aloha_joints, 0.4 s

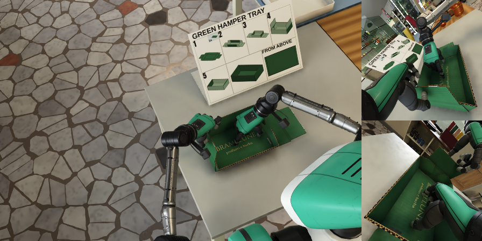R joints 66 21 -59 69 85 -70 -57, 560 -14 17, 1 0 -100, -1 100 0, 53, tips 15 1 125, 15 94 126, 6 44 72, -10 41 65, -21 39 59. L joints 47 36 -29 95 77 -66 -34, 575 117 113, 13 -22 -97, -46 85 -25, 26, tips 17 -18 106, 17 -75 107, 6 -43 74, -10 -40 66, -22 -39 60. Torso joints 202. Base. Camera -138 341 1327, 55 -10 -83, -35 -93 -12
[0.824, 0.632, -0.506, 1.650, 1.338, -1.160, -0.602, 0.27, 0.017, -0.018, 0.106, 0.017, -0.075, 0.107, 0.006, -0.043, 0.074, -0.010, -0.040, 0.066, -0.022, -0.039, 0.060, 1.156, 0.369, -1.034, 1.200, 1.484, -1.227, -0.997, 0.56, 0.015, 0.001, 0.125, 0.015, 0.094, 0.126, 0.006, 0.044, 0.072, -0.010, 0.041, 0.065, -0.021, 0.039, 0.059, 0.202, 0.000, 0.000, 0.000]

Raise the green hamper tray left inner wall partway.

[0.942, 0.666, -0.504, 1.625, 1.380, -1.318, -0.591, 0.30, 0.015, -0.015, 0.107, 0.016, -0.078, 0.107, 0.006, -0.043, 0.074, -0.010, -0.041, 0.066, -0.021, -0.039, 0.060, 1.156, 0.361, -1.045, 1.179, 1.472, -1.228, -0.999, 0.57, 0.015, -0.001, 0.124, 0.015, 0.094, 0.126, 0.006, 0.044, 0.072, -0.010, 0.041, 0.064, -0.021, 0.040, 0.058, 0.202, 0.000, 0.000, 0.000]
